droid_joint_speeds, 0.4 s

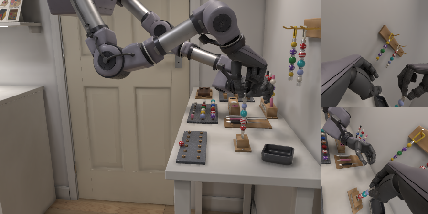R joints 23 14 96 34 -88 -30, 570 -293 160, 0 -2 -100, 81 59 -1, 3, tips 15 37 125, 21 55 126, 5 55 125, -12 43 56, -28 40 51. L joints 42 -17 27 100 -43 -51, 619 -186 142, 0 -98 -19, -95 6 -29, 21, tips 15 -29 125, 22 -65 126, 5 -65 125, -12 -65 122, -32 -65 109. Torso joints 620. Base. Camera 481 -1140 338, -17 95 -25, 99 17 -2

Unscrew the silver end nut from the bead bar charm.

[0.65, 0.02, -0.98, 0.62, -0.84, -1.93, 1.00, -0.001, -0.007, 0.003, 0.000, 0.003, 0.002, 0.000, 0.002, 0.002, 0.000, 0.000, 0.000, 0.000, 0.000, 0.000, -0.02, 0.00, 0.03, -0.02, 0.00, 0.02, 0.79, 0.000, 0.000, 0.000, 0.000, 0.000, 0.000, 0.000, 0.000, 0.000, 0.000, 0.000, 0.000, 0.000, 0.000, 0.000, 0.000, 0.000, 0.000, 0.000]
